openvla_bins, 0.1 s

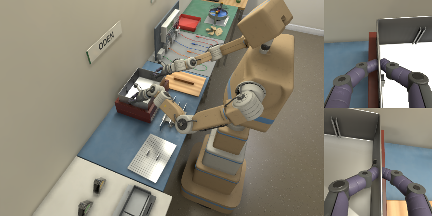R -49 -238 1510, -67 9 73, 40 -79 47, 0, tips 0 -5 144, 0 7 145. L -194 -51 1349, -71 18 68, 40 -70 60, 0, tips 0 8 146, 0 -4 145. Base. Camera 1150, 1 -65 -76

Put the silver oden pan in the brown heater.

128 131 132 128 128 128 0 128 128 128 128 128 128 128 131 132 128 128 128 0 128 128 128 128 128 128 128 128 128
